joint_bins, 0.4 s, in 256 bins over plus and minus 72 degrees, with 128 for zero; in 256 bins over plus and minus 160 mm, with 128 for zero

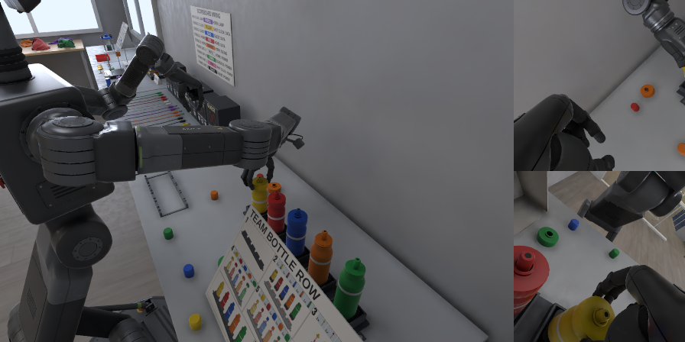R joints 77 19 -92 46 112 -103 -136, 489 -171 156, 1 1 -100, -96 29 -1, 47, tips 16 16 124, 24 78 125, 6 78 125, -10 42 56, -22 42 51. L joints 57 31 -36 118 51 -102 31, 451 119 351, 0 0 -100, -91 42 0, 8, tips 15 -30 125, 15 -63 126, 6 -43 75, -10 -40 66, -22 -39 59. Torso joints 390. Base. Camera -64 -742 732, 57 60 -56, 72 -69 -1

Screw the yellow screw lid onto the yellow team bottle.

122 156 136 163 136 173 197 87 128 128 128 128 128 128 128 128 128 128 128 128 128 128 128 128 128 128 128 128 128 128 21 128 128 128 128 128 128 128 128 128 128 128 128 128 128 128 128 128 128 128
